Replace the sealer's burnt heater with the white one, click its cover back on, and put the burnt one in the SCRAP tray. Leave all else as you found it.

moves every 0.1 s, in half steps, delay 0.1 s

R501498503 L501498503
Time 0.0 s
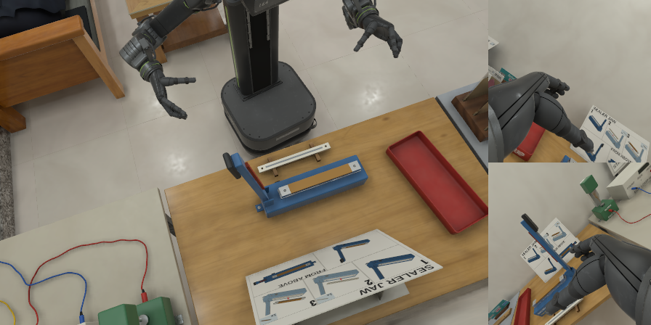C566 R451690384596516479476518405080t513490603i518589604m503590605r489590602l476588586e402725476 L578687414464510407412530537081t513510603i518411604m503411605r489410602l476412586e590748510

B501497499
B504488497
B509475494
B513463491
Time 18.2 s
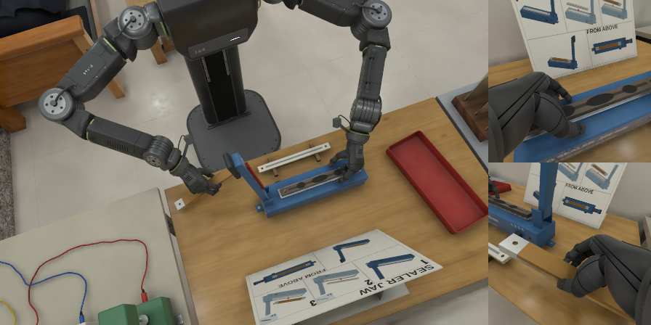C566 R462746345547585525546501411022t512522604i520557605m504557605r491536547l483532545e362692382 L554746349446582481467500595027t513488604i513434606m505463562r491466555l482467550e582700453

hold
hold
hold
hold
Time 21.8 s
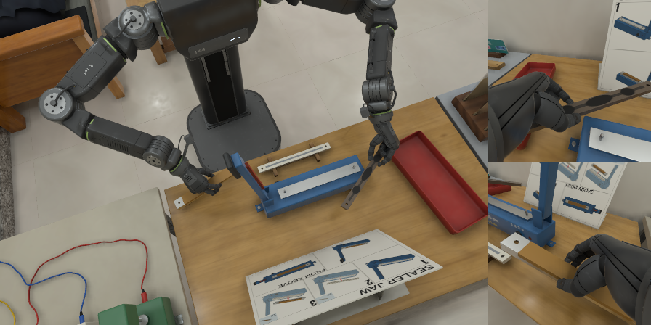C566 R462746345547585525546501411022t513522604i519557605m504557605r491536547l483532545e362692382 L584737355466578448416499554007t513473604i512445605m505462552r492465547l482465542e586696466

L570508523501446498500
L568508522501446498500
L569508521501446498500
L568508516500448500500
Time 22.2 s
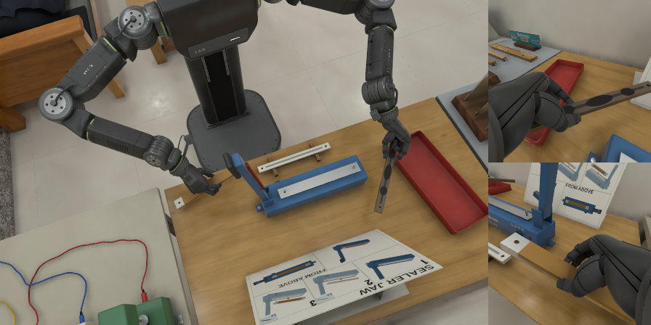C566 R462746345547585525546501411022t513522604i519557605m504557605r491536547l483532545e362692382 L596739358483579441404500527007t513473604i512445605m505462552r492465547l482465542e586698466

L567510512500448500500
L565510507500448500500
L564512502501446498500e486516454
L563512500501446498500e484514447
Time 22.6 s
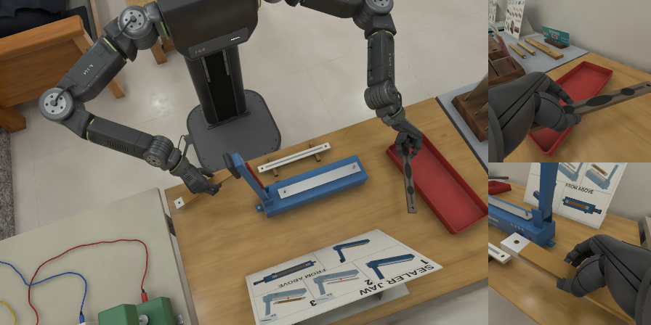C566 R462746345547585525546501411022t513522604i519557605m504557605r491536547l483532545e362692382 L608741359500578438400499499007t513473604i512445605m505462552r492465547l482465542e585701462

L561512497501446498500e482512442
L560512495500448500500
L558516494500450500500
L554520495500454500500
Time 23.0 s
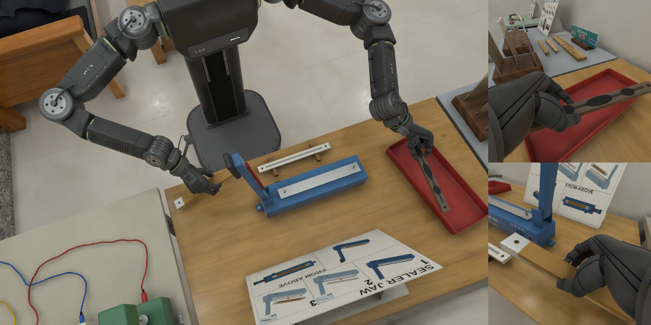C566 R462746345547585525546501411022t513522604i519557605m504557605r491536547l483532545e362692382 L619743359518578441404499471007t513473604i512445605m505462552r492465547l482465542e582702454

L543526496501462498500
L532530499501470498500
L519530499
L508526500500490500500
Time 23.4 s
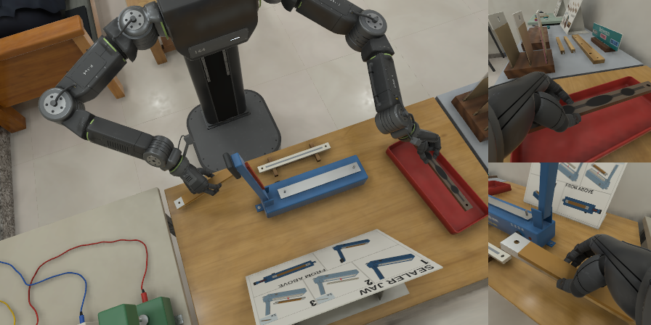C566 R462746345547585525546501411022t513522604i519557605m504557605r491536547l483532545e362692382 L625748358528578445411500454007t513473604i512445605m505462552r492465547l482465542e578705446

hold
L499508502
hold
hold
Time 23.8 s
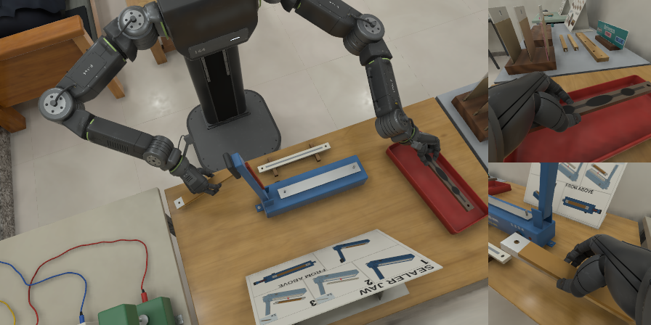C566 R462746345547585525546501411022t513522604i519557605m504557605r491536547l483532545e362692382 L626750358529579445412500453007t513473604i512445605m505462552r492465547l482465542e577706445

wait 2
L499504502
L499510502
L499522502
L499530504
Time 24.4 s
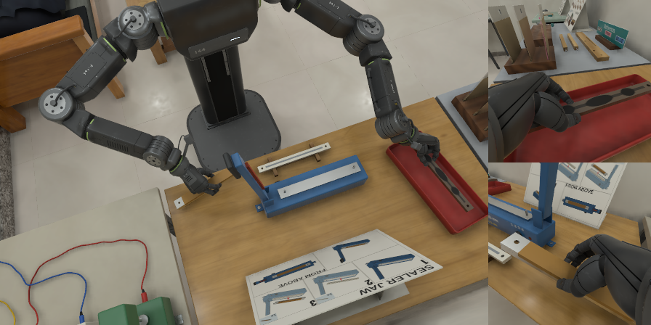C566 R462746345547585525546501411022t513522604i519557605m504557605r491536547l483532545e362692382 L626751358529579445412500453007t513473604i512445605m505462552r492465547l482465542e577707444

L499538504
L499542502
L499540502
L498532501
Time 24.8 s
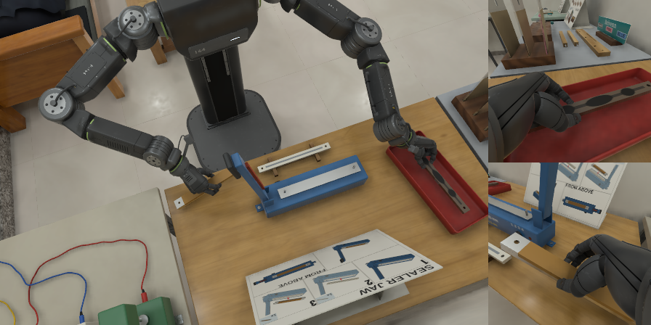C566 R462746345547585525546501411022t513522604i519557605m504557605r491536547l483532545e362692382 L626757358529579446412500453007t513473604i512445605m505462552r492465547l482465542e575709443

L497522503
L499512504
hold
L499502502
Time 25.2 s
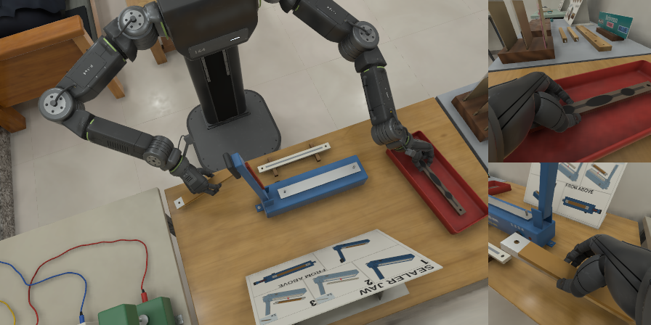C566 R462746345547585525546501411022t513522604i519557605m504557605r491536547l483532545e362692382 L626761358529579445412500453007t513473604i512445605m505462552r492465547l482465542e574711443

hold
hold
hold
Lt501481493i503520493r500499500
L499500502t500493498i501507498r500499500
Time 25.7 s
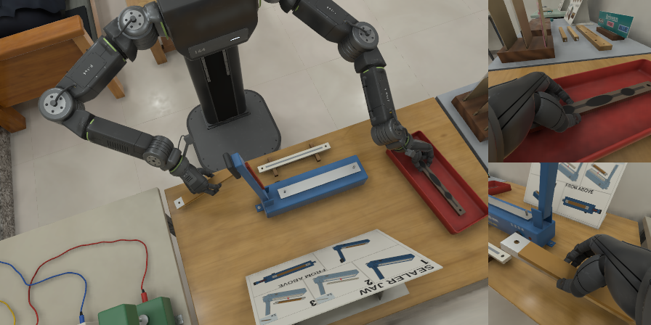C566 R462746345547585525546501411022t513522604i519557605m504557605r491536547l483532545e362692382 L626762358529579446412500453007t513473604i512445605m505462552r492465547l482465542e574711443

Lt500501500i500499500r500501500
L499502502t500501500i500499500r500501500
L498498501t500502500i500499500
L498492501t500502500i500498500
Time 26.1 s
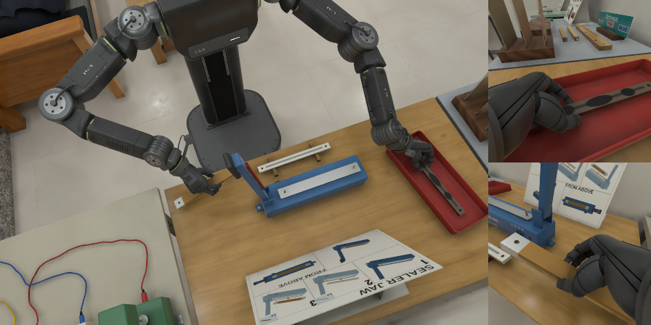C566 R462746345547585525546501411022t513522604i519557605m504557605r491536547l483532545e362692382 L626762358529578445412500453011t512475604i512443606m505462552r492465547l482465542e574711442

L499478502t500507500i500495500m500500502r500500501l500501501
L499460502t500513500i500489500m500501505r500502502l501502502e512480503
L499442504t500513500r500501505l500501503
L499432504m500500505r500501504l501502504
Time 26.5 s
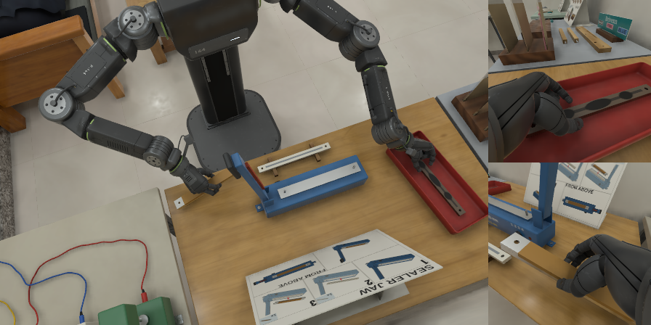C566 R462746345547585525546501411022t513522604i519557605m504557605r491536547l483532545e362692382 L626757358529578445412500453025t512486604i512433606m505463556r492466549l482466544e576709443

L499438504m500500505l500501505
L501448502r500500502
L500466500m500501503
Lr500500502l500500501
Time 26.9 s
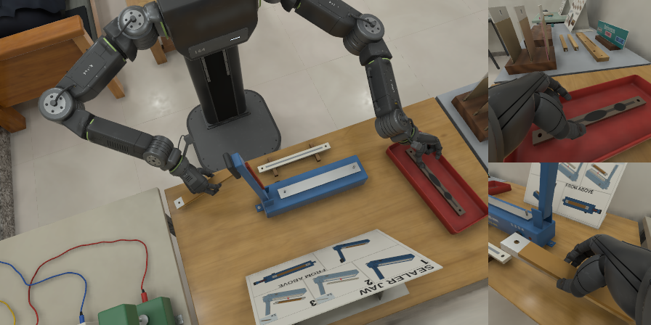C566 R462746345547585525546501411022t513522604i519557605m504557605r491536547l483532545e362692382 L626749358529579445412500453030t512490604i512431606m505463561r492466553l482467549e578705445

Ll500500501
Lr500500502
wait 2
Li501499500m500500501
Lt500505501i502494501m499499510
Lt500512501i504487500m498488529
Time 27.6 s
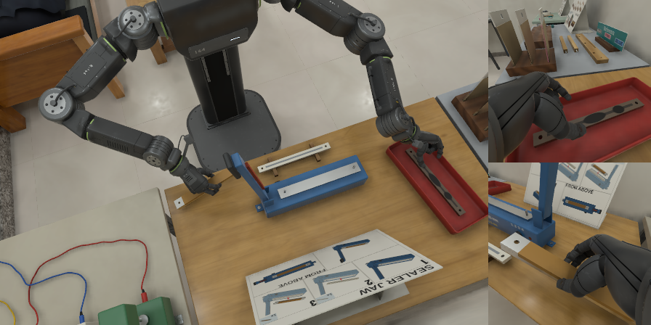C566 R462746345547585525546501411022t513522604i519557605m504557605r491536547l483532545e362692382 L626748358529579445412500453031t512490604i513431606m505464563r492466555l482467550e578705445

Lt501517500i505484499m499463540
Lt501515498i506486498m500451532
Lm501458515
Lt500504499m502476502
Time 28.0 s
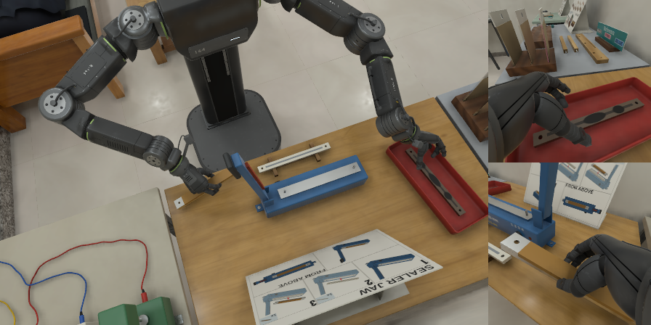C566 R462746345547585525546501411022t513522604i519557605m504557605r491536547l483532545e362692382 L626748358529579445412500453076t513508604i519413605m504425605r492466555l482467550e578705445

hold
hold
hold
L488498505500504500500t500491501i500508501m500506500
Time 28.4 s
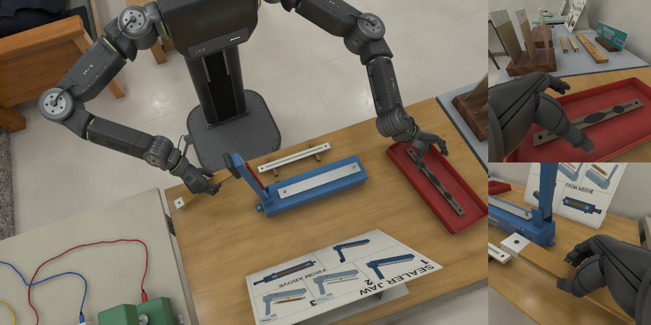C566 R462746345547585525546501411022t513522604i519557605m504557605r491536547l483532545e362692382 L626748358529579445412500453081t513510603i520411604m506410605r492466555l482467550e578705445

L475496507501510498500t500489501i500513501m500511500
L453492511502520499500t500488501i500513501m500512500
L431490515502530499500t500489500i500511500m500512500
L411488519504538499500t500495500i500504500m500506500e523490555
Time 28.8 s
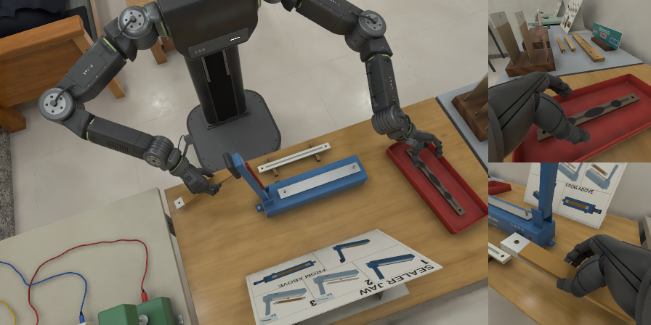C566 R462746345547585525546501411022t513522604i519557605m504557605r491536547l483532545e362692382 L620747359525579444408501460061t513497605i520426606m506423605r492466555l482467550e580705450

L394486521505546497500t500495500i500503500m500505500e525486557
L385486522507550498500t500496500m500502500
L381486523507552498500t500488499i500505499m500505499r499500499l500500499
L383486522506552500500t500498500i500501500m500502500r499500500l501500500
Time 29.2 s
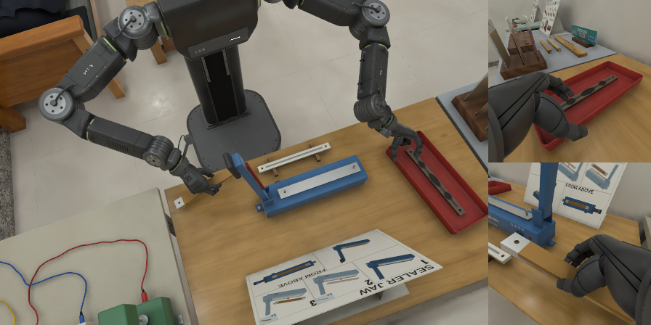C566 R462746345547585525546501411022t513522604i519557605m504557605r491536547l483532545e362692382 L602745362512580442401504485049t513490605i520429605m506428605r492466555l482467550e583703459

L385486520506552500500t500488499i499507500m500508499r500500499l500500499
L392488520506552500500t500505500i500499500m500500501r500500501l500500501
L396488519507554498500m500499500
L401490518507554498500
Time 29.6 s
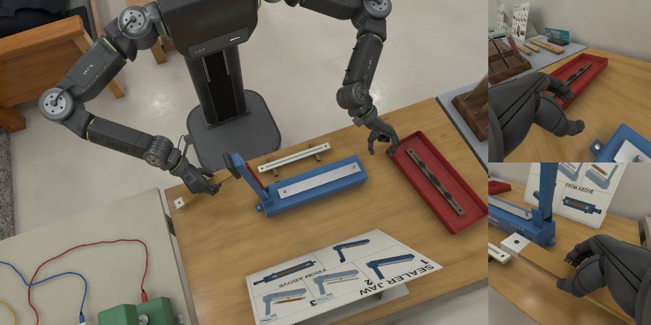C566 R462746345547585525546501411022t513522604i519557605m504557605r491536547l483532545e362692382 L585743365497582443401505513045t513488604i520431605m506431605r492467555l482467550e585702465

L403490517507554498500i500498500e508480521
L406492516507554498500
L406490516506554500500
L406494514506554500500
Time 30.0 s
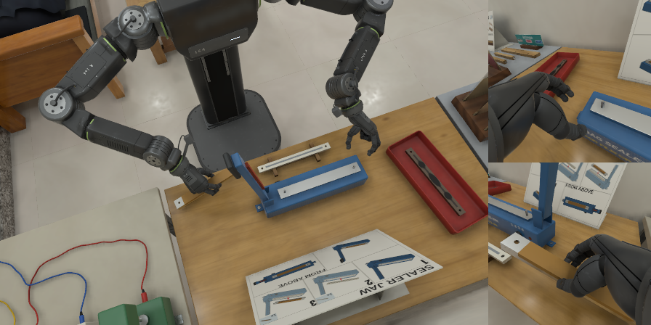C566 R462746345547585525546501411022t513522604i519557605m504557605r491536547l483532545e362692382 L569742367482584449409505541050t513492604i520429605m506430605r492467556l482467550e586699468

L404498513506554500500
L405502511507552498500
L405506509507552498500
L404510507507554498500
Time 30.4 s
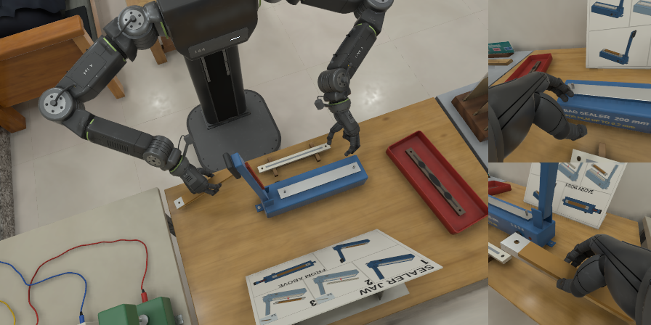C566 R462746345547585525546501411022t513522604i519557605m504557605r491536547l483532545e362692382 L554742369470587460424504565050t513492604i520429605m506430605r492467556l482467550e586699468

L403514504507554498500
L403516504506554500500
L405518505506552500500e492506464
L412522503504548499500
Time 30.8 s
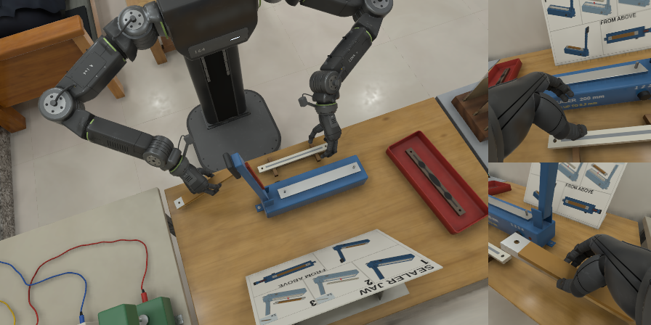C566 R462746345547585525546501411022t513522604i519557605m504557605r491536547l483532545e362692382 L538745370461588473446502584050t513492604i520429605m506430605r492467556l482467550e585700464

L420528503504544499500
L437534502502534499500
L455538503502524499500
L476538503
